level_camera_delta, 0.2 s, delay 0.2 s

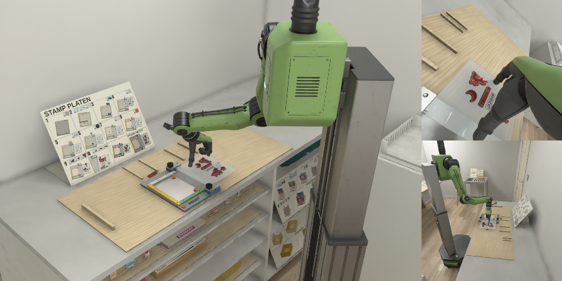R -27 985 1617, 3 100 -2, 64 0 77, 63, tips 15 -7 124, 15 99 125, 7 43 74, -10 40 66. Base. Camera 1067, 1 49 87, 100 -2 0

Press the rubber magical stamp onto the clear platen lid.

R465495502492467503477t500513500i500477500m500500500r500501499 B500500500
